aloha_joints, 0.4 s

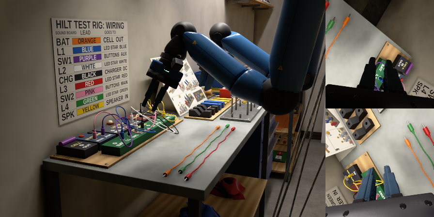R joints -16 -1 126 -25 -109 -61, 454 -200 1030, 33 -32 -89, -83 34 -44, 20. L joints -13 3 121 -24 -106 -63, 487 214 1030, 34 32 -88, 82 35 45, 20. Torso joints 776. Base. Camera 43 1092 1236, 41 -89 -22, -91 -42 -1
[-0.219, 0.053, 2.114, -0.419, -1.855, -1.092, 0.21, -0.282, -0.017, 2.197, -0.439, -1.894, -1.059, 0.21, 0.776, 0.000, 0.000, 0.000]

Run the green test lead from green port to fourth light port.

[-0.330, -0.048, 2.072, -0.612, -1.937, -1.194, 0.21, -0.310, -0.098, 2.120, -0.605, -1.927, -1.213, 0.21, 0.776, 0.000, 0.000, 0.000]
